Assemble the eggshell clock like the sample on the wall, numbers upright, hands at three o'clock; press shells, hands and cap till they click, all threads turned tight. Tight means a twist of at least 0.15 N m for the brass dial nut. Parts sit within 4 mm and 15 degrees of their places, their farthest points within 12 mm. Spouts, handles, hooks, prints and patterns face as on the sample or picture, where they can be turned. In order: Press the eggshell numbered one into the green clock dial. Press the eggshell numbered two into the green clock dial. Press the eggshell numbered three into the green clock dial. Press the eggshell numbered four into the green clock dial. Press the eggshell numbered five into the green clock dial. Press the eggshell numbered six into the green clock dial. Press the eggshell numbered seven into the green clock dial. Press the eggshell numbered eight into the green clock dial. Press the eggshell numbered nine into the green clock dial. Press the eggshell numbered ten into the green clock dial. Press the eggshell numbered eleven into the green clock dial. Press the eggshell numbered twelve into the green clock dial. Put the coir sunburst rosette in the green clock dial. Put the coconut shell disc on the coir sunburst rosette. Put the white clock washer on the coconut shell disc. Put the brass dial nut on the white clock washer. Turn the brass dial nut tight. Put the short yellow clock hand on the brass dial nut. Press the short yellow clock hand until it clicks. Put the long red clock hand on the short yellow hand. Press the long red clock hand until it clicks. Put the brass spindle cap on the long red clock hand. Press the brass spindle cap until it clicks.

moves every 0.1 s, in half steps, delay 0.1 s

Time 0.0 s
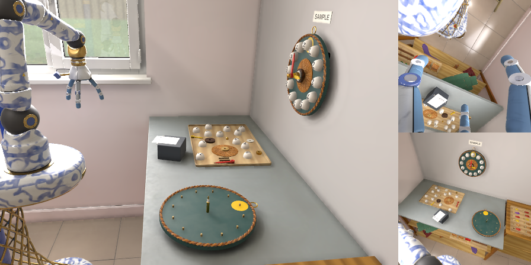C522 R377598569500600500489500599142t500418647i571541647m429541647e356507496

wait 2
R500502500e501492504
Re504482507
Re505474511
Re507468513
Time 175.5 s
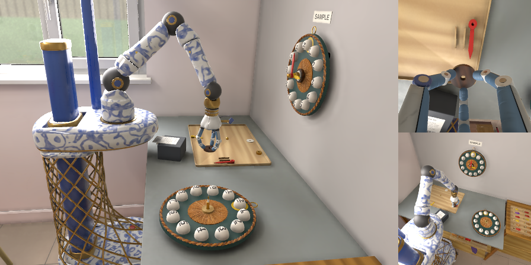C522 R515644555500600500467500406038t500473646i521514646m474512646e473518583

R495484400t500520491i476484486m526487486
R495484400t500521491m527487486
R495486398498500498500t500522490i475483484m528486484
R495486400i474483484m529486484
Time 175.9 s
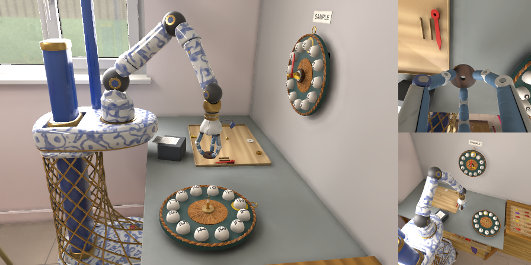C522 R513641532500600500467500406038t500473646i521514646m474512646e475519571

R495484398t500523489i473482483m530485483
R495484398
R495484398e511520450
R495484400
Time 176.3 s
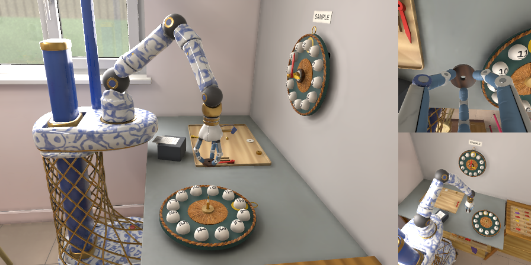C522 R512637509500600500467500406038t500473646i521514646m474512646e477522558

R495486400
R495486398
R495484398
R493486400
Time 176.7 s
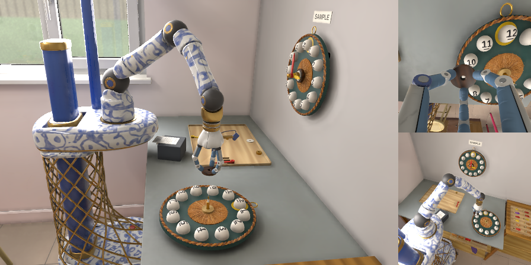C522 R511635490500600500467500406038t500473646i521514646m474512646e478526548

R493488400
R496490410
R496494424
R499498446
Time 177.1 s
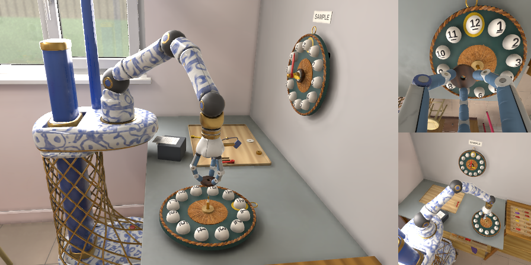C522 R510632468500600500467500406038t500473646i521514646m474512646e477534534

R499498466
R500498484
hold
hold
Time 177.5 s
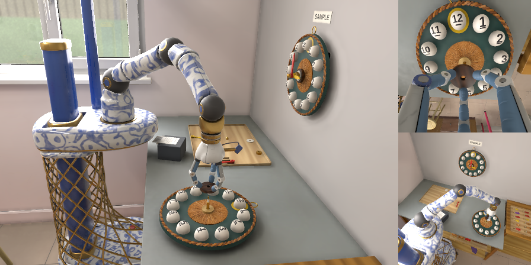C522 R509631459500600500467500406038t500473646i521514646m474512646e476539528

hold
hold
R500514498
R502526496
